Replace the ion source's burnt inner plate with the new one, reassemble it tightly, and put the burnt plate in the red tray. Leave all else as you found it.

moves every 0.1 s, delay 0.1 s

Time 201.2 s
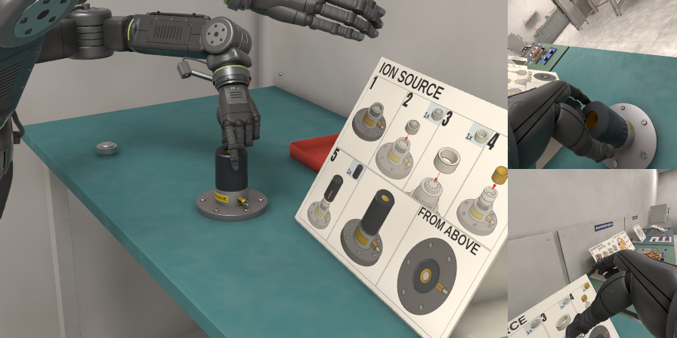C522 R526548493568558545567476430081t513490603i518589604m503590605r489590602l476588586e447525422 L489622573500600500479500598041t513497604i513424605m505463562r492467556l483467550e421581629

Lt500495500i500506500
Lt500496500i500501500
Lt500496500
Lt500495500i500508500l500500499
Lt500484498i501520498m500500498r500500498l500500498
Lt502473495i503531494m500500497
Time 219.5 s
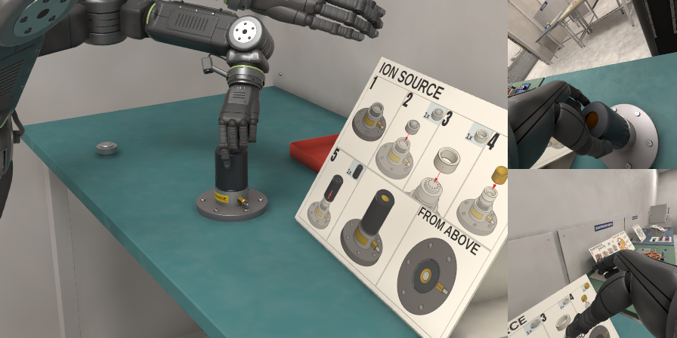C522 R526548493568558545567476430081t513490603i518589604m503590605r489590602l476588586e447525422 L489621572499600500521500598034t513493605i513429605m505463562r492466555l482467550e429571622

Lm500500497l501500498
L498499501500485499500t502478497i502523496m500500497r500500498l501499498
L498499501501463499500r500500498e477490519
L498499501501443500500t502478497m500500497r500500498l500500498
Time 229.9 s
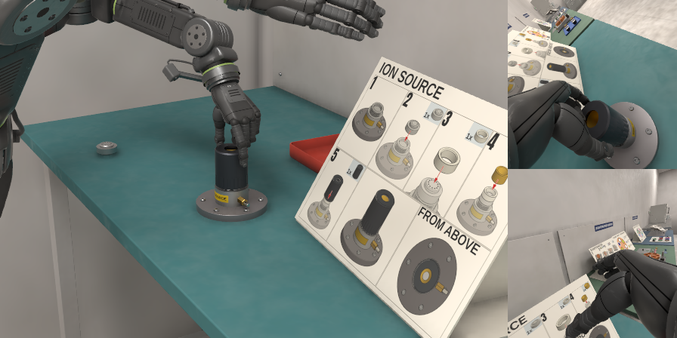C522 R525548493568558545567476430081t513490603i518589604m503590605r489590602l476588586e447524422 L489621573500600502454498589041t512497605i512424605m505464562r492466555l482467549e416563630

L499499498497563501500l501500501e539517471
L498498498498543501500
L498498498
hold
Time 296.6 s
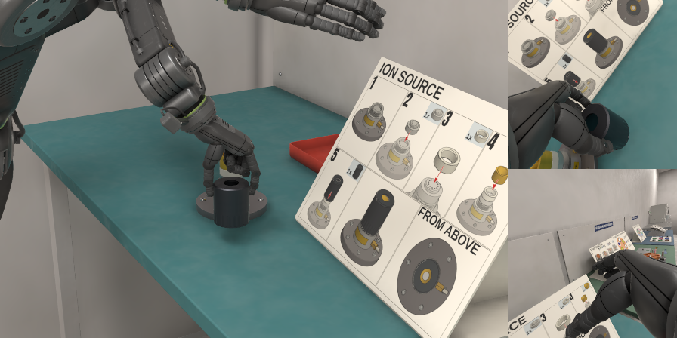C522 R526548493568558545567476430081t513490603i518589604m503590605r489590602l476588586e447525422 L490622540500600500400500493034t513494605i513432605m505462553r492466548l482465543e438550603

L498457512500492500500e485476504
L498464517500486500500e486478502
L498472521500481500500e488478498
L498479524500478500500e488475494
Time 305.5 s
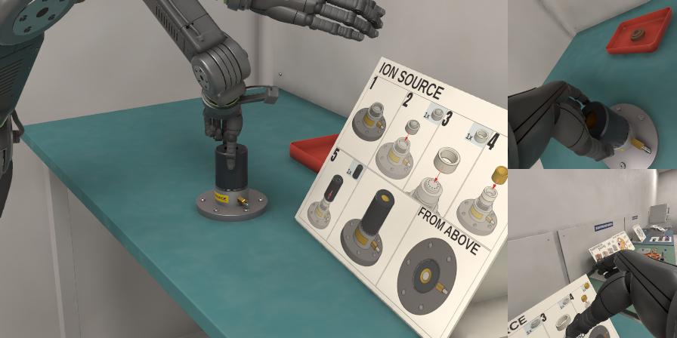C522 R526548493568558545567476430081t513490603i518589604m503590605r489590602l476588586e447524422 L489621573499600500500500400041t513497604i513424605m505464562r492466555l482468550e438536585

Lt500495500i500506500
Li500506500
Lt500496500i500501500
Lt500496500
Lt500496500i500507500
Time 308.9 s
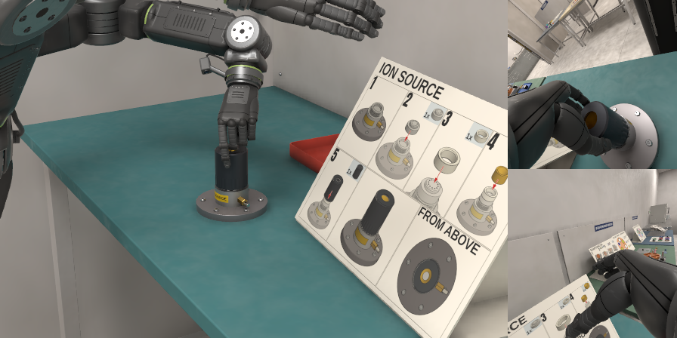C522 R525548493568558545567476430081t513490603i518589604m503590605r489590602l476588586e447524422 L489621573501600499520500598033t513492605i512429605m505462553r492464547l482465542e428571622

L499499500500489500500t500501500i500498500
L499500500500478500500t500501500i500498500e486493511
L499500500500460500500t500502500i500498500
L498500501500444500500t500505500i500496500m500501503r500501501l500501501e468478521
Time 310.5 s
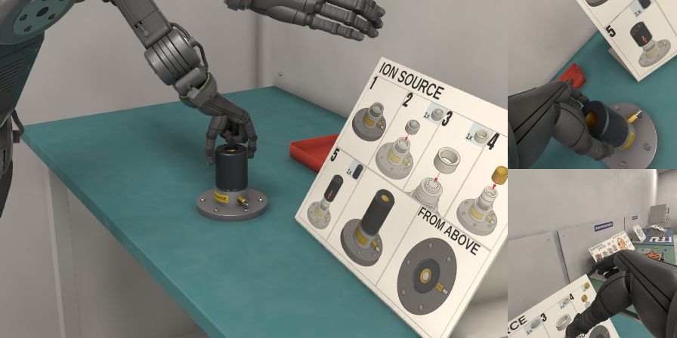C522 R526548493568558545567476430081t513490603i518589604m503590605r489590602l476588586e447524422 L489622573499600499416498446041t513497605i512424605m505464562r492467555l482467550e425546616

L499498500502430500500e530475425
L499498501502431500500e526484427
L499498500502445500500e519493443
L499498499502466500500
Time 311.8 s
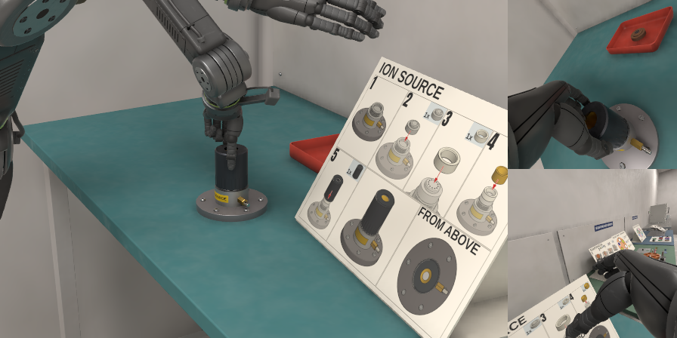C522 R526548493568558545567476430081t513490603i518589604m503590605r489590602l476588586e447525422 L489621573499600501501501400036t513494605i512427605m505464562r492467556l482467550e438535584

Lt501500500i500502500
Lt501492500i501511500m500500499r500500498
Lt501484499i502519498m500500497l500500498
L498499501499505500500t501479498i502523497r500500497
L499499501499525500500m500500497
L499500501500547500500t501478497i502523497m500500497r500500498l501500498
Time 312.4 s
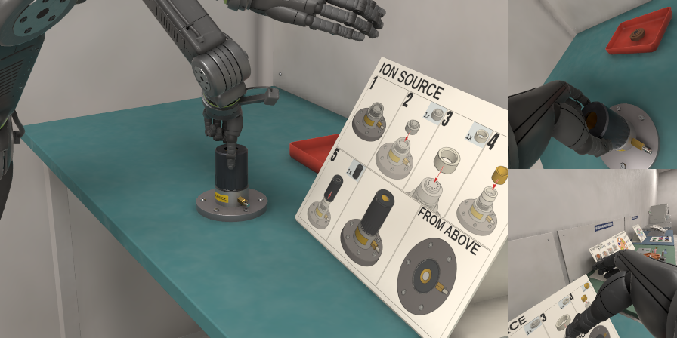C522 R526548493568558545567476430081t513490603i518589604m503590605r489590602l476588586e447525422 L489621573499600500497500400033t513492605i513430605m505464560r492467553l482467548e438535584

L498500500500564500500r500500498e478497547
L498500500500570500500i502521496m500500497r500500498l501500498e474509564
L498500500499572500500e470527579
L499500500499572499500i502522496m500500497r500500498l500500498e465532576
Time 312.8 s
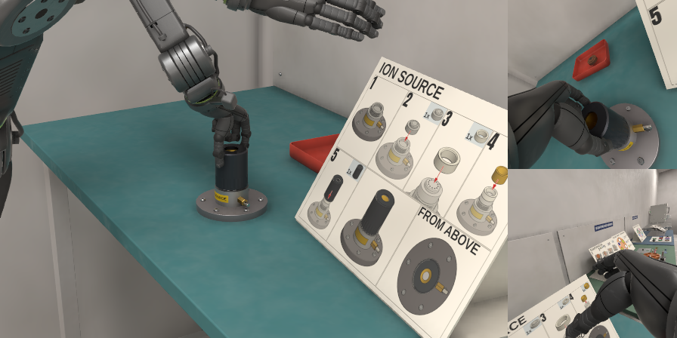C522 R525548493568558545567476430081t513490603i518589604m503590605r489590602l476588586e447524422 L489621573499600501433500426033t513492605i513430605m505464556r492467551l483467546e431534597

L498499500499572499500e462537569
L498499500499571499500e463533555
L498500501499567500500t500478497m500499499r499499498l500499499e469531543
L498500501499562499500
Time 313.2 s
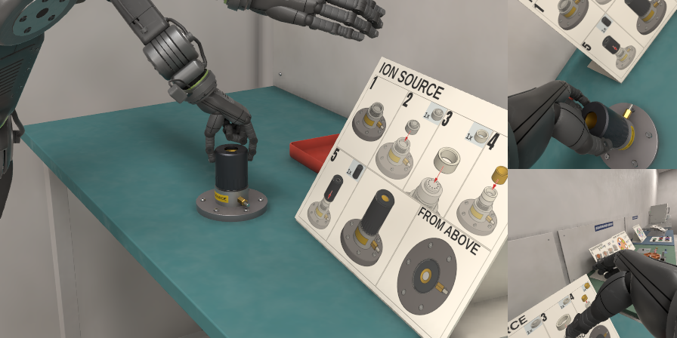C522 R526548493567558545567476430081t513490603i518589604m503590605r489590602l476588586e447525422 L489621572499600501400499499033t513492605i513430605m505464554r492467549l482467544e420544620

L499500501499558499500e486532524
L500499501499556499500e494550522
L500500502499557500500t500479497r500499499l500499499
L499500502498561500500
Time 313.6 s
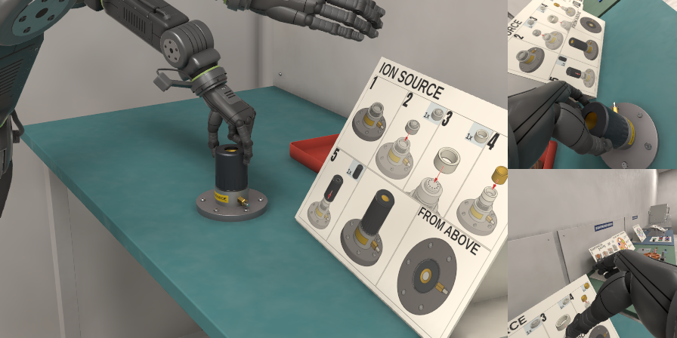C522 R525548493568558545567476430081t513490603i518589604m503590605r489590602l476588586e447524422 L489621573500600503427498569033t514492605i513430605m505463553r491466548l482465543e414560630

L499500501498567501500
L499500500497571501500e534530480
L499500500497569501500e541515470
L499499500497549501500
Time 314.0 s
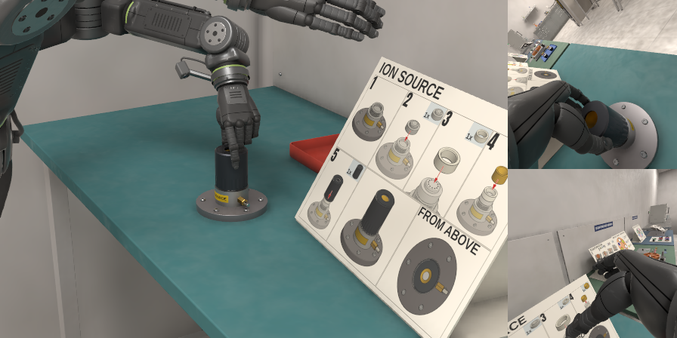C522 R525548493568558545567476430081t513490603i518589604m503590605r489590602l476588586e447524422 L489621573501600502487499599033t514491605i513429605m505463553r492465547l482465543e420570628

L498499500499527500500
L498499500
hold
hold
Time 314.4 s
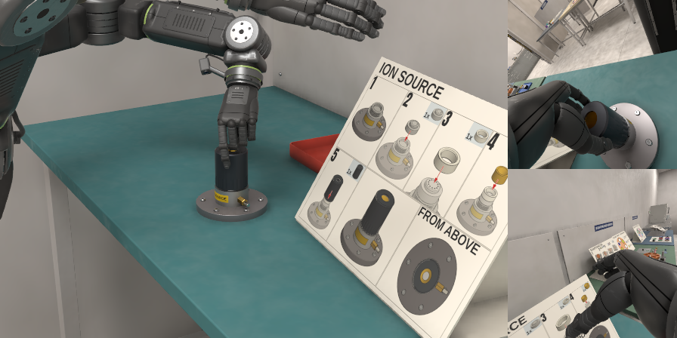C522 R526548493568558545567476430081t513490603i518589604m503590605r489590602l476588586e447525422 L489621573502600500520500598033t513491605i513429605m505463553r492465547l482465543e428571623

hold
L499499500500498501500t500490499i501512499r500499500
L499499500500496501500t500499500i500500501r500500499
L499499500500492500500t500501500i500499500r500501500
L499499500500485500500t500501500i500499500r500501500
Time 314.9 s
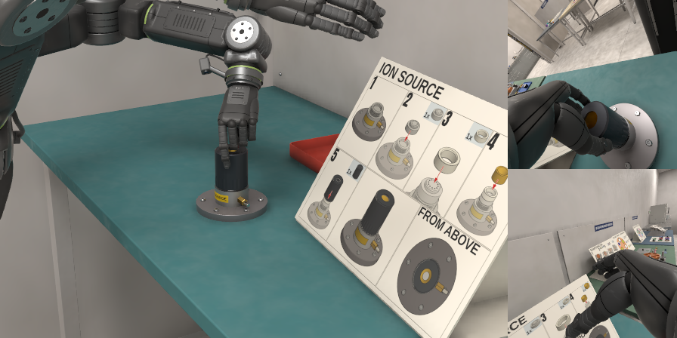C522 R526548493568558545567476430081t513490603i518589604m503590605r489590602l476588586e447525422 L489621573501600500518500598034t513492605i513428605m505463553r492465547l482465543e428571623

L499500500500467500500t500502500i500499500e480493516
L499500500500450500500t501502500i500498500r500499500
L498499501500437499500t501503500i500497500e467473520
L498499500500433499500t500502500i500498500m500501504r500500503l500501503
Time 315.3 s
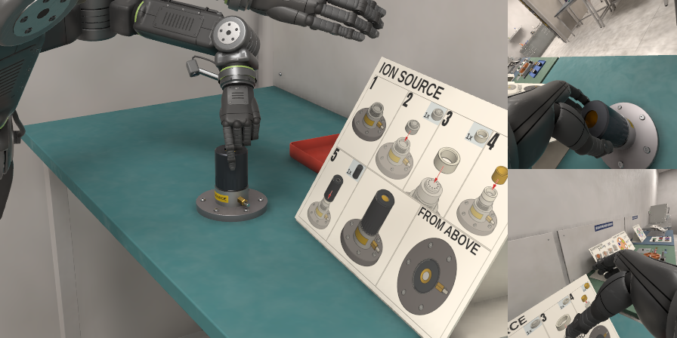C522 R526548493568558545567476430081t513490603i518589604m503590605r489590602l476588586e447525422 L490622573500600501487499599038t513495605i513426606m505463553r492465547l482465543e422569627

L498498499499437498500m500500505e480447499
L498498498498443498500i499500500m500500505r500501506l501502505e490449490
L497498498498446499500m500500505r500501503l500500503e497466490
L498498499499444499500m500500504l500500502e504487492
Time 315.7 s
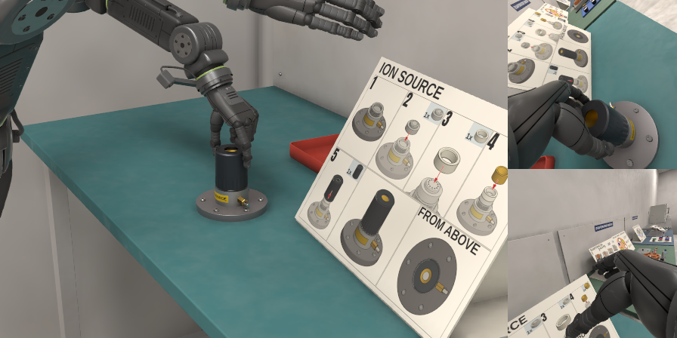C522 R525548493568558545567476430081t513490603i518589604m503590605r489590602l476588586e447524422 L489622573500600502423499564041t513497605i513424605m505463558r492466551l482466546e415554629

L499498499500440499500m500500503r500500502l500500501
L501498500500435498500l500500501
L501498500501432498500l500500501e533490470
L501498499501431498500r500500502e539482457
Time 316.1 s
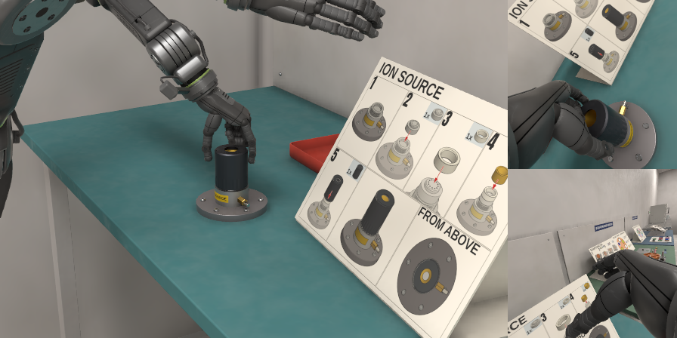C522 R525548493568558545567476430081t513490603i518589604m503590605r489590602l476588586e447524422 L489622573498600501400498502040t513497605i512424605m505463562r492466554l482466548e418551625

L500498499502431499500l501501501e540467440
L499498499502431499500e537460425
L499498500502430500500e532466423
L499498501502430500500e527475422
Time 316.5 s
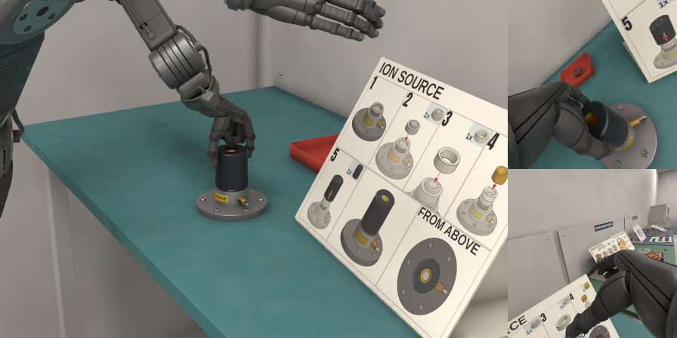C522 R526548493568558545567476430081t513490603i518589604m503590605r489590602l476588586e447524422 L489622573499600499428498430040t513497605i512424605m505463562r492466556l482467550e430542608

L499498500502435500500e523487432
L499498499502455500500
hold
L498499500500492501500
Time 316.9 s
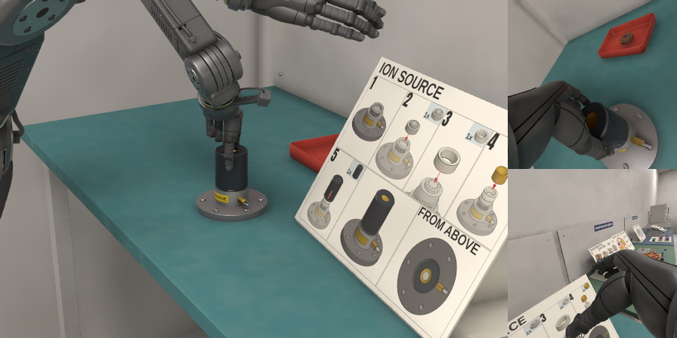C522 R526548493568558545567476430081t513490603i518589604m503590605r489590602l476588586e447524422 L490622573500600500494500400040t513497605i512424605m505463562r492466556l483467550e437535586

hold
hold
Lt499501500
Lt499497500i500504500
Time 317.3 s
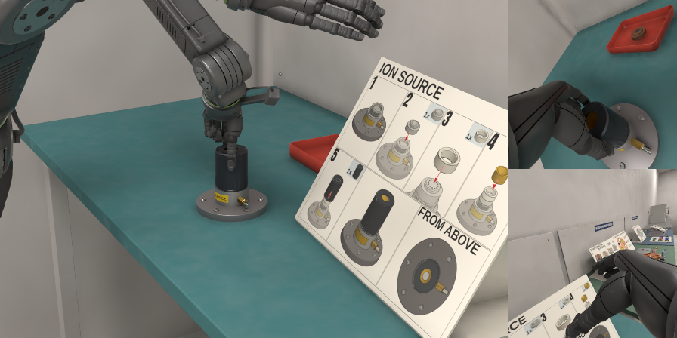C522 R525548493568558545567476430081t513490603i518589604m503590605r489590602l476588586e447524422 L489621573499600500501500400040t513497605i512424605m505463562r492466556l483467550e438536585

hold
Lt500497500i500504500
Lt500497500i500504500
Li501500500
Lt500501500i500499500
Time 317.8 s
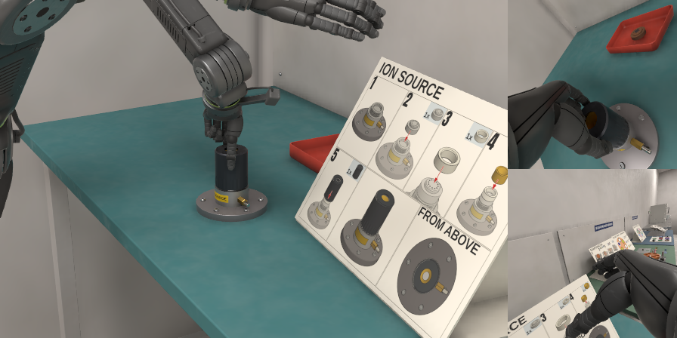C522 R526548493568558545567476430081t513490603i518589604m503590605r489590602l476588586e447524422 L489621573499600500501500400035t512493605i513428605m505463562r492466555l483467550e438536585

Lt501494500i501508500r500500499
Lt501485499i501517499m500500497r500500497l500500498
Lt501479498i502522497
Ll500500498
L499499500500514499500t501479497i502522496m500500497r500500498l500500498e495494502
L499499500500537499500r500500498
L498499500500557500500m500500497r500500498l501500498e480491534
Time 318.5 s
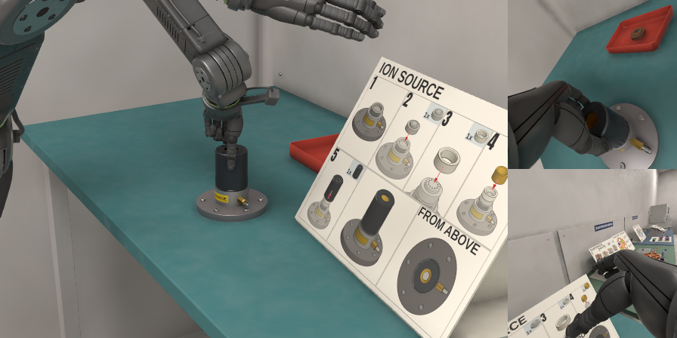C522 R526548493568558545567476430081t513490603i518589604m503590605r489590602l476588586e447524422 L489621573499600500498500400033t513492605i513430605m505463559r492467552l482467547e438535585

L498499500500568500500m500500497r500500498e475502556
L498499500500571500500r500500498l500499498e472518572
L498499500499572500500e467530578
L498499500499572499500t501478497m500499498r499499498e464536573
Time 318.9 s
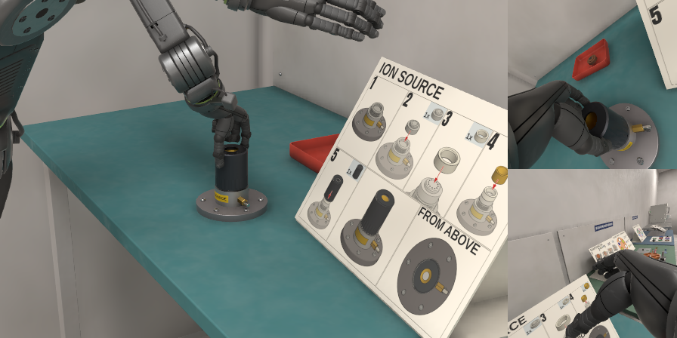C522 R526548493568558545567476430081t513490603i518589604m503590605r489590602l476588586e447524422 L489622573499600501433500425033t513492605i513430605m505463555r492467550l483467545e430534600

L498499501499572499500e462535563
L498499501499569499500e465532550
L498500501499564499500r500499499l500499499e473526535
L499499501499559499500e483525524
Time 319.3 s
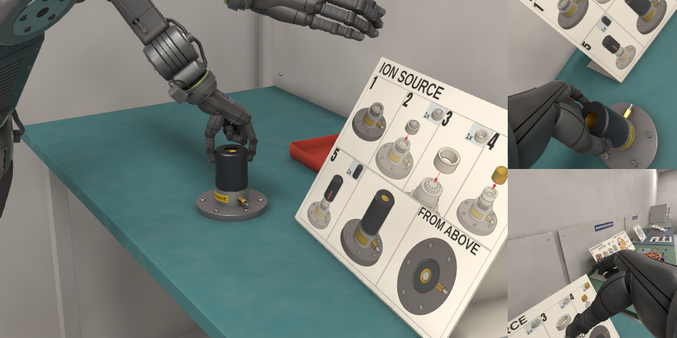C522 R526548493567558545567476430081t513490603i518589604m503590605r489590602l476588586e447524422 L489622573498600501400498499033t513491605i513430605m505462553r491466548l482466544e419545622

L500499501499556499500e490538522
L500499501499555499500t500480497r500499499e497553520
L500499501498557499500
L499499501498563500500
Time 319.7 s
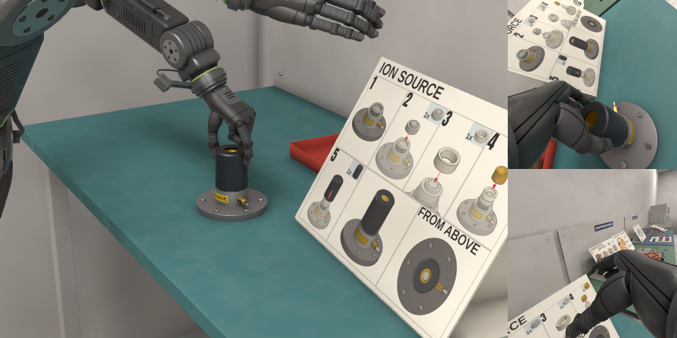C522 R525548493568558545567476430081t513490603i518589604m503590605r489590602l476588586e447524422 L489622573500600503421498561033t514491605i513430605m505462553r492465547l482465543e414556630

L499499500498568501500
L499499500498572501500e539526475
L498499500497563501500e538509471
L498499500497541501500
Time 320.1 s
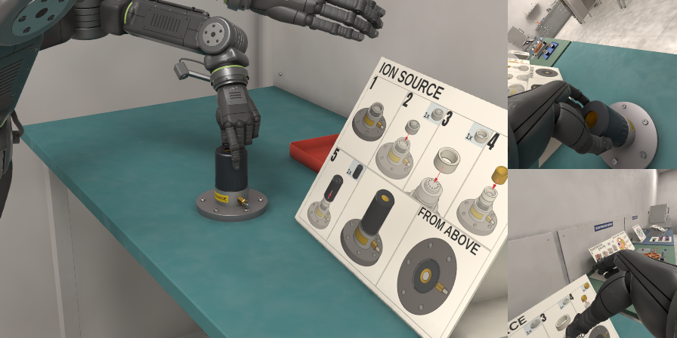C522 R526548493568558545567476430081t513490603i518589604m503590605r489590602l476588586e447524422 L489622573501600502484498599033t514491605i513429605m505462553r492464547l482465543e422571628

hold
hold
hold
L499499500500500500500
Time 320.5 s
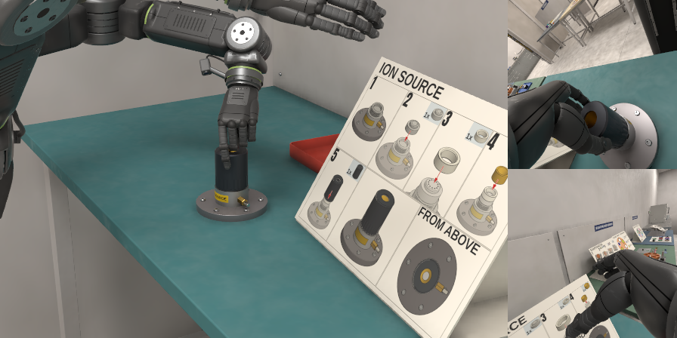C522 R526548493568558545567476430081t513490603i518589604m503590605r489590602l476588586e447524422 L489622573501600499520501598033t513491605i513429605m505462553r492464547l482465543e428571622

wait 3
L499499499
hold
hold
L499499499500499500500t499489499i501513499
L499499500500497500500t500499500i500501500
L499499500500492500500t500501500i500499500
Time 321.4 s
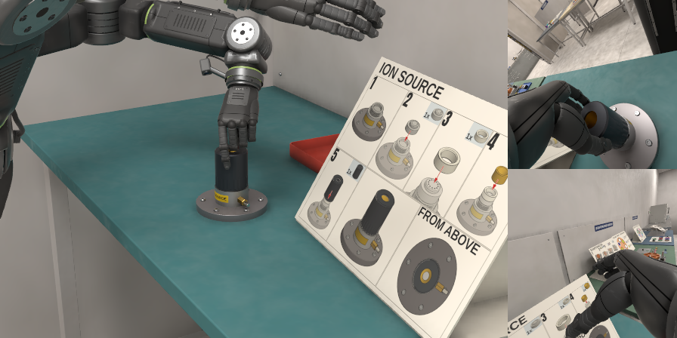C522 R526548493568558545567476430081t513490603i518589604m503590605r489590602l476588586e447524422 L489622573501600499519500598033t513492605i513430605m505462553r492464547l482465543e428571622

L499499500500484500500i500498500
L499499500500467500500t500501500i500498500
L499499500500450500500t501502500i500497500e470483521
L498499500500438499500t501503500i500496500
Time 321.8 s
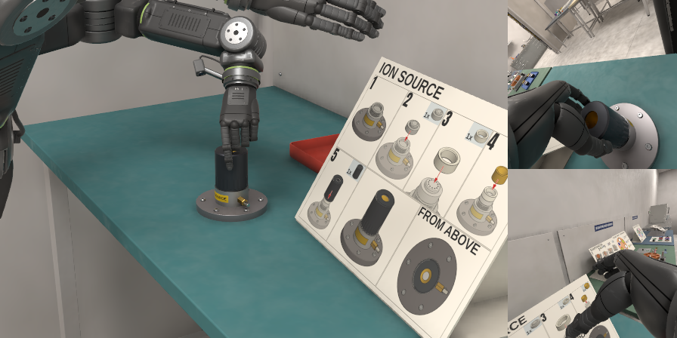C522 R526548493568558545567476430081t513490603i518589604m503590605r489590602l476588586e447524422 L490622573500600501495500600037t512494605i513427605m505462553r492464547l482465543e422569627

L498499500500434499500i500498500
L498498499499437499500t500502500m500501504r500502502l500501503e481450499
L498498499499443499500m500502506r500501505e490447489
L498498498499446499500m500501506r500501504l501502503e497464489
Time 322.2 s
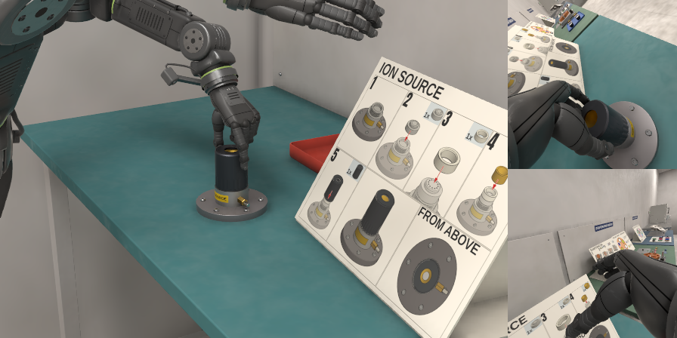C522 R525548493568558545567476430081t513490603i518589604m503590605r489590602l476588586e447524422 L489622573500600502435498576041t513497605i513424605m505462554r492465547l482465544e416559629

L498499499499444499500m500500505r500500503l500501504e504485491
L499498499500440498500
L501498500500435498500m500500502r500500502l500500503
L501497500501432498500e533491470
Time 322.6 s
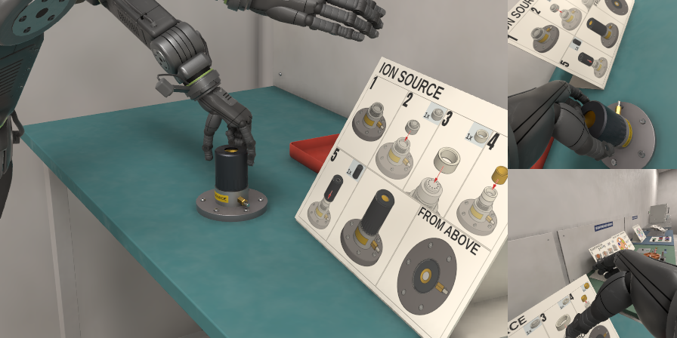C522 R526548493568558545567476430081t513490603i518589604m503590605r489590602l476588586e447524422 L489622572498600501402498521041t513498605i513424605m505464561r492466552l482467548e416550626

L501498500501431498500m500500501r500500502e538483457
L500498499502431499500r500500502e540469440
L500499500502431499500e537467431
L499498500502430500500e533468424
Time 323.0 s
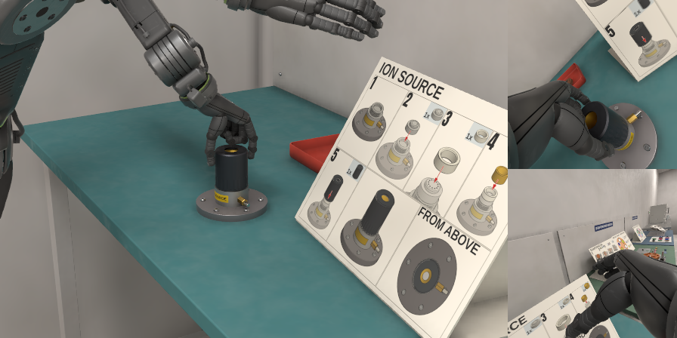C522 R526548493568558545567476430081t513490603i518589604m503590605r489590602l476588586e447524422 L489622572499600499416499446041t513498605i513424605m505464562r492466554l482467550e427545614

L498498501502430500500e528477424
L498498500502435501500e523487434
L499498499501455500500
L499498499501476500500
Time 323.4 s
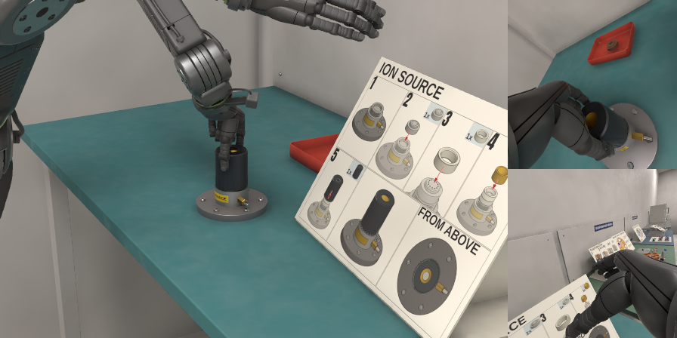C522 R526548493568558545567476430081t513490603i518589604m503590605r489590602l476588586e447524422 L489622573499600500480499402041t513498605i513424605m505464562r492466555l482467550e436536591

hold
hold
hold
Lt500501500i500501500
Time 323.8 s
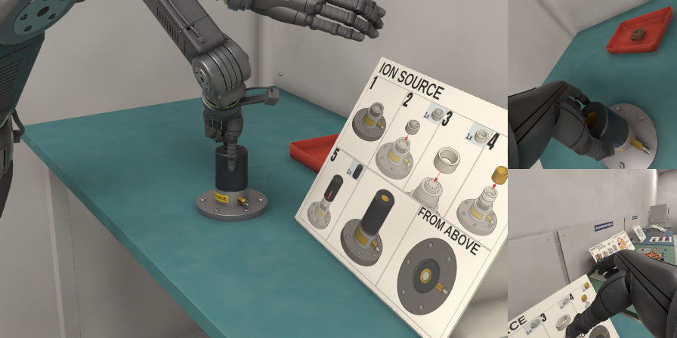C522 R526548493568558545567476430081t513490603i518589604m503590605r489590602l476588586e447524422 L489622573499600500501500400041t513498605i513424605m505464562r492466555l482467550e438536585

Lt500496500i500505500
Li500506500
Li500506500
Lt500497500i499500500
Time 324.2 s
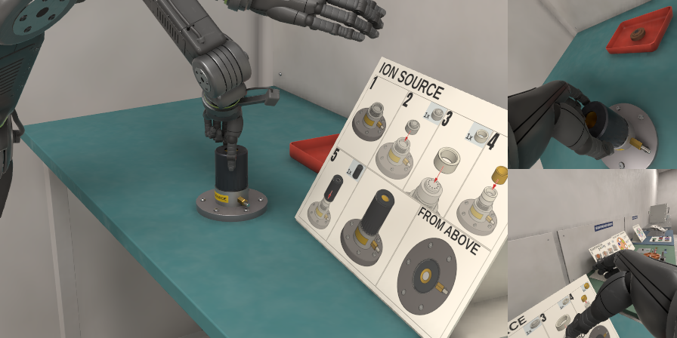C522 R526548493568558545567476430081t513490603i518589604m503590605r489590602l476588586e447524422 L489622572499600500500500400037t513495605i513427605m505464562r492466555l482467550e438536585

Lt500497500i500499500
Lt500498500i500505500
Lt500491499i501515499m500500498r500500498l500500498
Lt501483498i502523497m500500497l501500498
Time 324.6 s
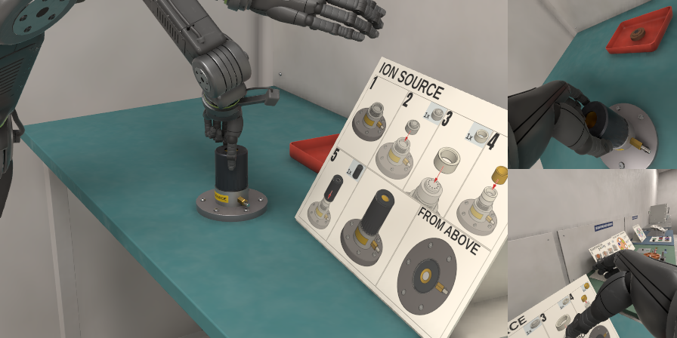C522 R526548493568558545567476430081t513490603i518589604m503590605r489590602l476588586e447524422 L489622572499600500500500400035t513493605i513427605m505464562r492466555l482467550e438536585

L499500500500515500500t501481498i502523497r500500498
L499499500500537500500t501478497i502524496m500500497r500500498l501500498e487488513
L498500500500557500500r500500498e480492535
L498500500500568500500m500500497r500500498l500500498e475503556
